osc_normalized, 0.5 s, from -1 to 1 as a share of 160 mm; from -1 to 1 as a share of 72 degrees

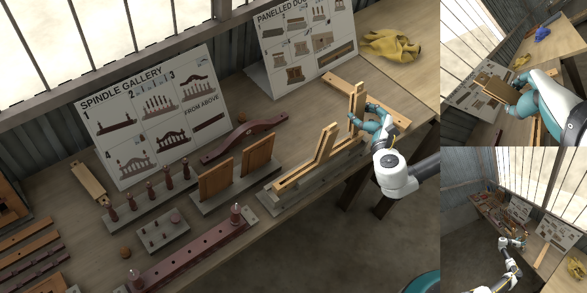R 206 -709 190, 2 -97 -26, -100 -2 0, 33, tips 15 22 124, 23 70 126, 6 70 125, -10 43 56, -22 42 50. Base. Camera 935 -327 1051, -32 -48 -82, -83 56 0

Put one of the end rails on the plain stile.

[-0.005, 0.071, -0.001, -0.092, -0.004, -0.001, 0.62, 0.000, 0.000, 0.000, 0.000, 0.000, 0.000, 0.000, 0.000, 0.000, 0.000, 0.000, 0.000, 0.000, 0.000, 0.000, 0.000, 0.000, 0.000]
